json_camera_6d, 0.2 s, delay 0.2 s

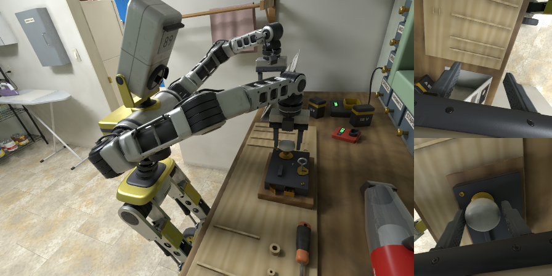R 267 22 707, 14 84 52, 91 10 -40, 58. L 264 -206 879, 14 84 52, -91 -10 40, 70. Base. Camera 539, -14 -84 -52
{"right": {"position": [0.267, 0.022, 0.707], "rotation": [0.389, -0.528, 0.755, 0.911, 0.099, -0.401], "gripper": 0.058}, "left": {"position": [0.264, -0.206, 0.879], "rotation": [-0.391, 0.528, -0.754, -0.910, -0.101, 0.402], "gripper": 0.070}, "base": [0.000, 0.000, 0.000]}

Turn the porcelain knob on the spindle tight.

{"right": {"position": [0.267, 0.022, 0.707], "rotation": [-0.500, -0.394, 0.772, 0.855, -0.365, 0.368], "gripper": 0.066}, "left": {"position": [0.264, -0.206, 0.879], "rotation": [-0.391, 0.528, -0.753, -0.910, -0.101, 0.402], "gripper": 0.070}, "base": [0.000, 0.000, 0.000]}
